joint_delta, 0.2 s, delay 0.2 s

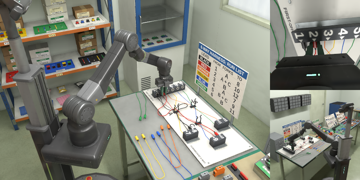R joints -62 64 59 0 57 117, 417 537 49, -1 0 -100, 82 57 0, 13. Torso joints 503. Base. Camera 558 -888 1054, -19 80 -56, 98 21 -4

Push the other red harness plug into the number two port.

R500500500500501500515 B500500499
